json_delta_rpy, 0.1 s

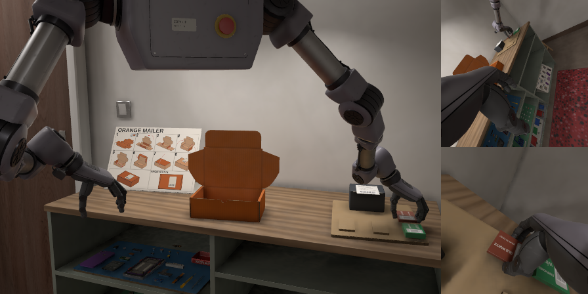R 97 -779 38, 11 -9 -99, -60 -80 0, 52, tips 15 13 124, 23 79 125, 5 80 125, -14 79 122, -34 76 109. L 210 177 152, 17 -7 -98, -1 100 -8, 80, tips 14 0 124, 25 -94 126, 5 -94 125, -15 -94 122, -37 -91 108. Base. Camera -904 304 498, 91 -38 -17, -39 -92 -1

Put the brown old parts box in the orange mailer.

{"right": {"position": {"x": 10.3, "y": 17.6, "z": 7.3}, "rotation": {"roll": -0.1, "pitch": 0.0, "yaw": 2.9}, "grip": 0.38}}
